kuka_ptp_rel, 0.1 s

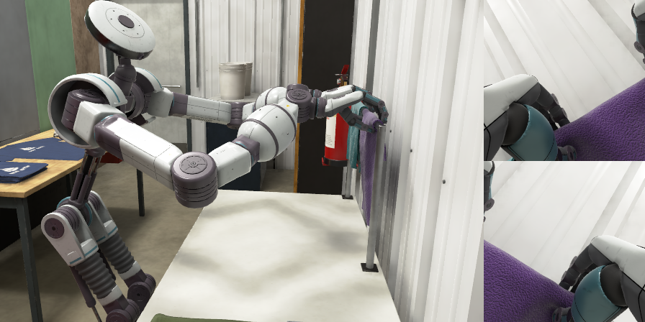R joints 91 30 -58 96 0 -60 63, 960 -72 1262, 77 1 -64, 64 1 77, 24, tips 21 38 153, 29 82 155, 5 82 156. L joints 94 37 -62 99 2 -60 67, 951 123 1262, 77 1 -64, -64 -1 -77, 27, tips 22 -39 152, 30 -86 155, 6 -87 155. Torso joints 489. Base. Camera 739 -1475 1502, -14 96 -26, 99 15 0

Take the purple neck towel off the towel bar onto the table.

R: GRIP(9.4)
L: PTP_REL {A1 0.24, A2 -0.06, A3 -0.09, A4 -0.22, A5 0.20, A6 0.06, A7 -0.06}
L: GRIP(11.6)
L: SET_index({index_x 0.2, index_y 1.8, index_z -0.8})
